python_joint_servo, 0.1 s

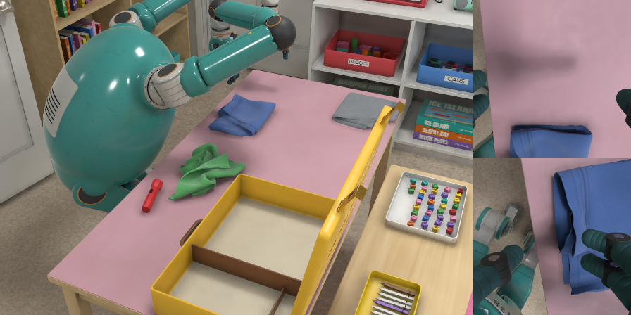R joints 144 54 -79 128 115 -83 159, 339 -33 124, 1 0 -100, 57 -82 0, 48, tips 0 -33 145, 12 32 147, -12 32 147. L joints 139 47 -84 82 -71 93 15, 553 36 139, 0 0 -100, 64 -77 0, 109, tips 0 64 145, 12 -62 147, -12 -62 147. Torso joints 294. Base. Camera -351 -1572 978, 35 74 -58, 90 -44 -1
right.servo_j([2.513, 0.946, -1.383, 2.228, 2.004, -1.456, 2.771])
right.gripper.move(0.048)
right.move_thumb(0.000, -0.033, 0.145)
right.move_index(0.012, 0.032, 0.147)
right.move_middle(-0.012, 0.032, 0.147)
left.servo_j([2.423, 0.820, -1.467, 1.433, -1.234, 1.615, 0.262])
left.gripper.move(0.109)
left.move_thumb(0.000, 0.064, 0.145)
left.move_index(0.012, -0.062, 0.147)
left.move_middle(-0.012, -0.062, 0.147)
torso.move(0.294)
base.move(0.000, 0.000, 0.000)

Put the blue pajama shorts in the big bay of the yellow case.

right.servo_j([2.508, 0.989, -1.381, 2.204, 2.016, -1.485, 2.735])
left.gripper.move(0.110)
left.move_index(0.012, -0.063, 0.147)
left.move_middle(-0.012, -0.063, 0.147)
